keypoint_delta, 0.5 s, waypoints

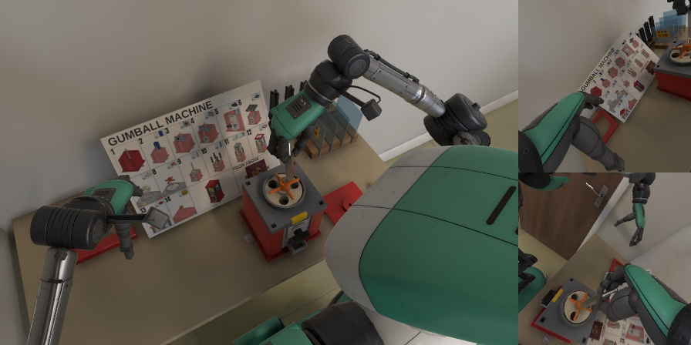R 68 599 447, -1 100 0, -88 -1 -47, 5, tips 16 36 123, 24 58 125, 6 55 124, -10 43 56, -22 41 51. L -227 608 300, -1 100 0, 9 0 -100, 96, tips 15 16 121, 21 -108 123, 4 -110 123, -13 -111 119, -28 -108 100. Base. Camera 925, 1 83 56, 100 -1 0

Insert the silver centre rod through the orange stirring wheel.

R509508501473501496483497501t500517493i497487495m500492496r500500500l500500500 L500500500t500500500i500496497m500500500r500500500l500500500 B500500500
